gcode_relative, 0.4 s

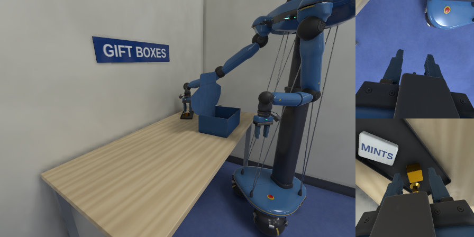R 609 -427 54, 2 16 -99, -68 72 10, 52. L 304 248 56, 0 0 -100, -100 -3 0, 44. Base. Camera 898 1068 471, -12 -94 -31, -99 14 -4

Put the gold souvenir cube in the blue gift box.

T1 G91 G1 X3.7 Y5.4 Z-18.0 A-1.2 B-3.4 C0.0 S48.5
